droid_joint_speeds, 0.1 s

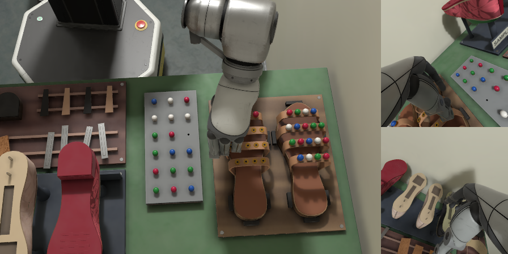R joints 87 30 -58 91 -125 95 -108, 631 55 301, 0 0 -100, 100 0 0, 104, tips 9 -10 133, 25 112 135, 7 113 135, -11 113 131. L joints 6 42 8 110 44 -74 3, 581 502 74, 7 -1 -100, -99 12 -7, 8, tips 17 -34 122, 18 -68 124, 7 -48 79, -11 -44 71. Torso joints 746. Base. Camera 862 483 839, -37 -5 -93, -9 100 -2

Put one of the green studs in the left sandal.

[-0.01, 0.00, -0.01, 0.01, -0.01, 0.00, 0.01, 0.00, 0.000, 0.000, 0.000, 0.000, 0.000, 0.000, 0.000, 0.000, 0.000, 0.000, 0.000, 0.000, 0.25, -0.29, -0.32, -0.28, -0.37, 0.14, 0.05, 0.93, 0.000, 0.000, 0.000, 0.000, 0.000, 0.000, 0.000, 0.000, 0.000, 0.000, 0.000, 0.000, 0.008, 0.000, 0.000, 0.00]
